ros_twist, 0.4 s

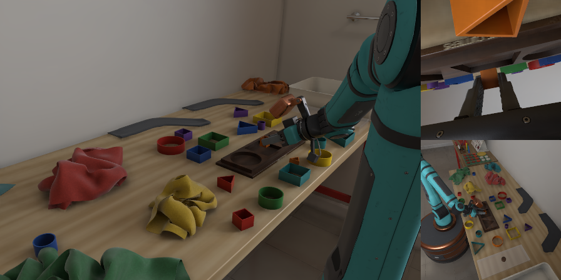R 301 -459 51, 82 -29 -50, 33 94 0, 24. Camera 161 527 462, 29 -87 -39, -94 -33 3

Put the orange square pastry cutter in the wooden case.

twist: {linear: {x: 0.004, y: 0.004, z: -0.027}, angular: {x: 0.03, y: 0.07, z: -0.02}}
gripper: {position: 0.021}
